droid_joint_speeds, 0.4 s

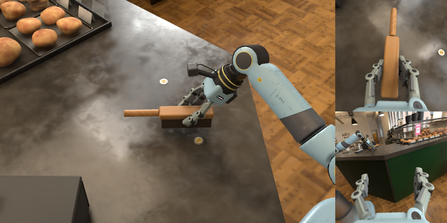R joints 17 35 50 -59 92 -100, 474 -356 75, 34 94 -7, 93 -35 -13, 104. L joints 3 22 109 -7 -86 -129, 471 444 55, 43 45 -79, 74 -67 1, 35. Torso joints 623. Camera -24 981 826, 50 -48 -72, -70 -72 -1

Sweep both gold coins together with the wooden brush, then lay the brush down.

[0.01, 0.00, -0.01, 0.00, 0.01, 0.00, 0.00, -0.42, 0.34, 0.22, 0.10, -0.12, 0.70, 1.00, 0.000]
